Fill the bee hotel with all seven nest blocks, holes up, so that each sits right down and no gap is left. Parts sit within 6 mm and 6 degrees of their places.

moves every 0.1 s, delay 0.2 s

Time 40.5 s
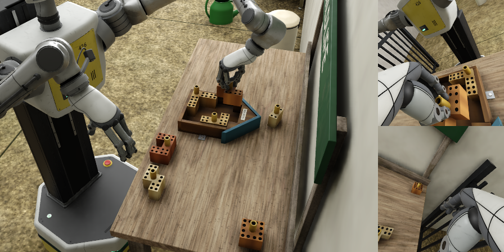C544 R452669414500600500582500443104t509490633i525612635m507613635r489613631e365648381 L534710519501600499598500518011t516463635i526436635m507436636r489460567e518644594

hold
hold
L498498501
hold
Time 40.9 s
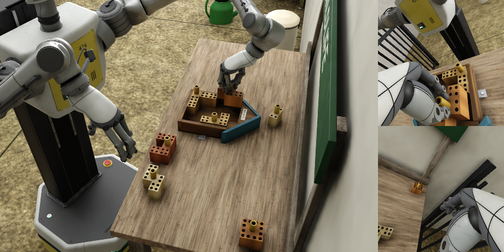C544 R452670414500600500582500443104t509490633i525612635m507613635r489613631e365649381 L535715522500600499598500520011t516463635i526436635m507436636r489460567e518645597

hold
L499501500500500501500
L498503500
L498504500
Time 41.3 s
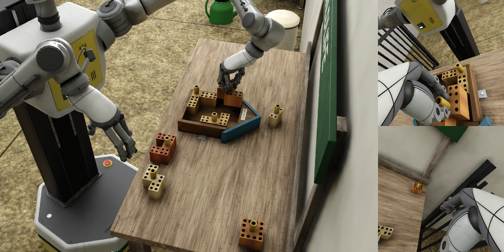C544 R452670414500600500582500443104t509490633i525612635m507613635r489613631e365649381 L535715523501600499598500520011t516463635i526436635m507436636r489460567e518645597

L499504500
L499504500
L499504500
L499505501
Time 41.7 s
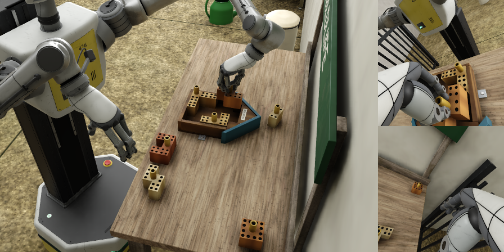C544 R452670414500600500582500443104t509490633i525612635m507613635r489613631e365649381 L534717522500600500598501520011t516463635i526436635m507436636r489460567e518646597

L499505501
L499505501
L498504500
L499504500
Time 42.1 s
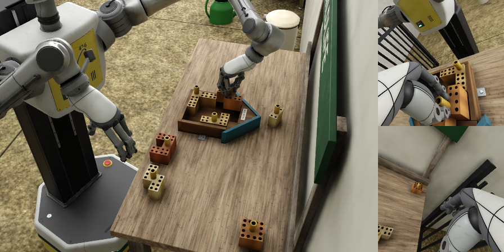C544 R452670414500600500582500443104t509490633i525612635m507613635r489613631e365649381 L534719522499600499598501520011t516463635i526436635m507436636r489460567e519647596

L499504500
L499504501
L499505501
L500505502
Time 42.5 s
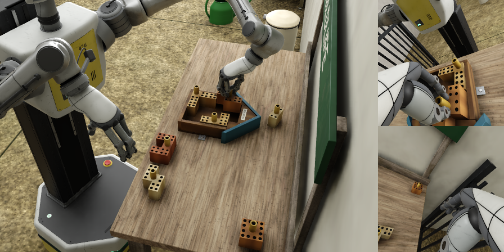C544 R452670414500600500582500443104t509490633i525612635m507613635r489613631e365649381 L534722522499600500598501520011t516463635i526436635m507436636r489460567e519649596

L500505502
L499504501
L499504501
L499504501
